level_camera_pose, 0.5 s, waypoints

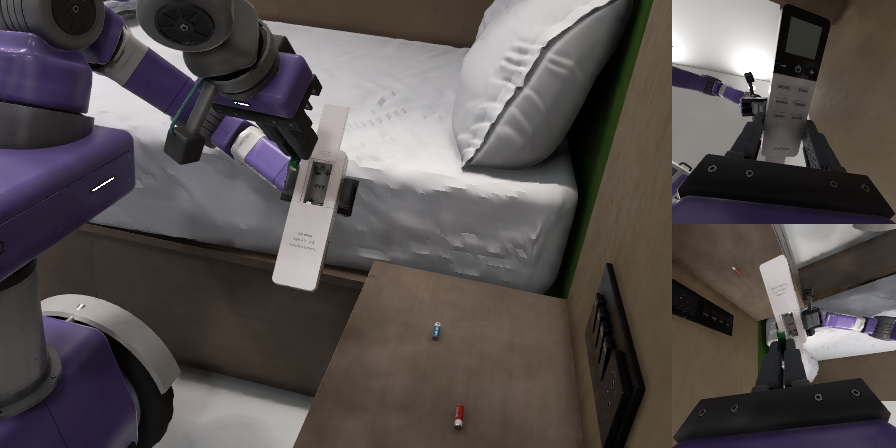R -19 220 643, 37 70 61, -87 5 48, 9. L 8 300 724, -2 -47 -88, 99 13 -9, 53. Camera 626, 4 43 90, 100 -9 0
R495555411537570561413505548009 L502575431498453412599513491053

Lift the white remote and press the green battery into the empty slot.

R497558418535567565408512537000 L498572427500441419598515489042
